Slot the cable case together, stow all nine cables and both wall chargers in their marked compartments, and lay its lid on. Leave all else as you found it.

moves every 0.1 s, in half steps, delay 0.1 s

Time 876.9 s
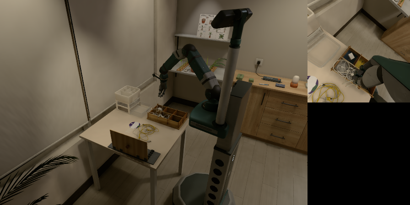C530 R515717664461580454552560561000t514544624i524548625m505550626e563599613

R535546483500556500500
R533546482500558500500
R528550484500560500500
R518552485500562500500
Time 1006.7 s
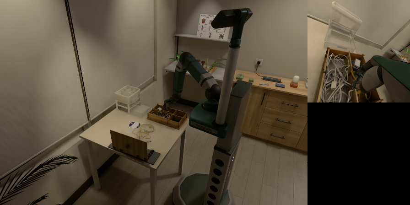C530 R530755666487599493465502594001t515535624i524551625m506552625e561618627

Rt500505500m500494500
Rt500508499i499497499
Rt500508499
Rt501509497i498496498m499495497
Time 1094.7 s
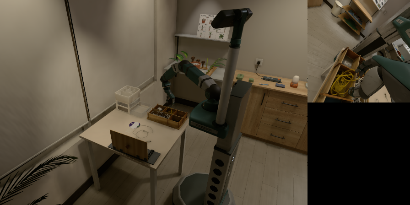C530 R538744677484599501564512424045t515517624i524577626m506577625e561635634

hold
R516500505498464527500
R531498511499428550500
R539494513500406560500
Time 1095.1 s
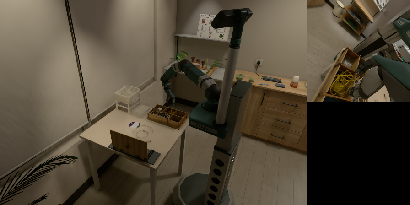C530 R539744677478598499569515429045t515517624i524577626m506577625e562633634

R534494513503402555500
R530496513508400551500
R528496512511398545500
R525494512513396538500
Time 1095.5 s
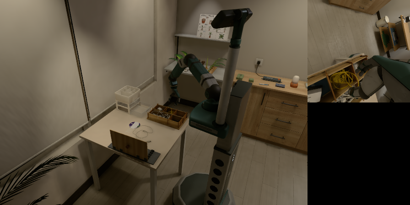C530 R545742679450583474587548486045t515517624i524577626m506577625e571623634

R523494511516392532500
R519494511519392527500
R520494509519392523500
R518492508520390517500
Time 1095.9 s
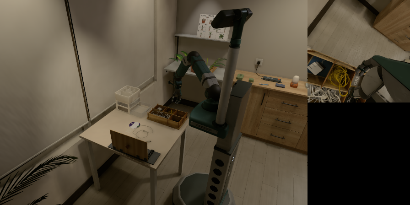C530 R551741681465576445552565556045t515517624i524577626m506577625e577617634

R517492507521390512500
R516492505522390506500
R515492502522398501500
R512494500516434500500
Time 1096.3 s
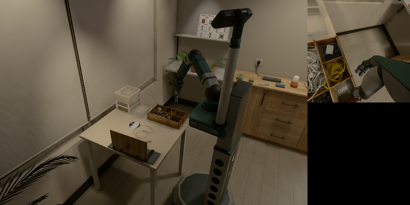C530 R556740682500582443498557582045t515517624i524577626m506577625e578614633

R504498500507472500500
hold
hold
R478502466522488506500t500506500i500493500m500494500
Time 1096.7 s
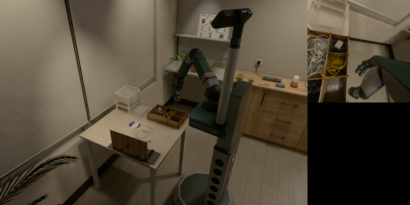C530 R558739683516586451473551581045t515517624i524577626m506577625e579612631

R459504432544472512500t500513500i500487500m500488500
R449504413555464516500m500488500
R451510414555464516500t500504500m500494500
R458522429548470514500t500503500m500497500
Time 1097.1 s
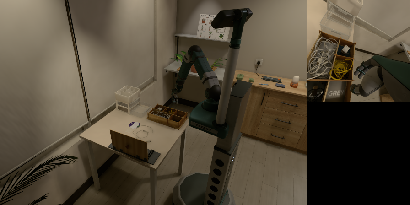C530 R550740671515597482454523585022t515528624i524565626m506565626e573603623

R468536447537478512500i499498499m500498499
R480550470521488508500t500508498i499495498m500495498
R493552489t500502499i500499499m500498499
R498536499t500506498i500498499m500497499
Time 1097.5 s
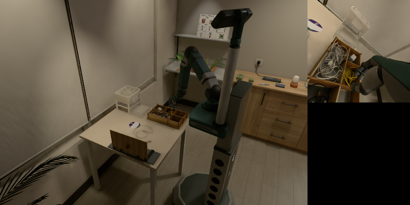C530 R545747663509599505441501581016t515531624i523562625m506562625e568607624

Rt500499501i500502501m500501501
Rt500504500i500500501m500499500
Rt500496501i500502501m500503501
R499502502499502502500
